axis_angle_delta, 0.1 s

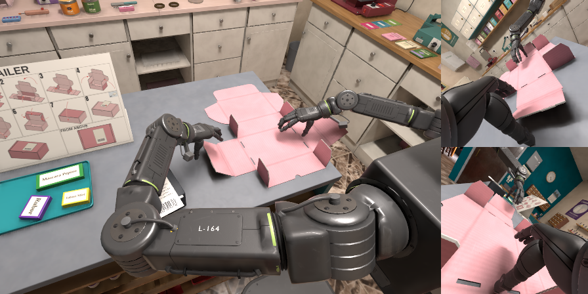R 505 -84 41, 10 33 -94, 28 90 34, 81, tips 12 -10 103, 18 87 105, 3 90 105, -10 90 102, -23 86 87. L 500 247 80, 7 -23 -97, -31 92 -24, 81, tips 12 11 103, 17 -89 104, 3 -90 105, -11 -90 102, -24 -88 86. Base. Camera 3 441 685, 60 -28 -75, -37 -93 5

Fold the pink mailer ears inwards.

right position: 0.0 0.0 0.1; thumb: 0.0 0.0 0.0; index: 0.0 0.0 0.0; middle: 0.0 0.0 0.0; ring: 0.0 0.0 0.0; little: 0.0 0.1 0.0
left position: 0.0 0.0 0.1; thumb: 0.0 -0.1 0.0; index: 0.0 0.0 0.0; middle: 0.0 0.0 0.0; ring: 0.0 0.0 0.0; little: 0.0 0.0 0.0
base: 0.0 0.0 0.0
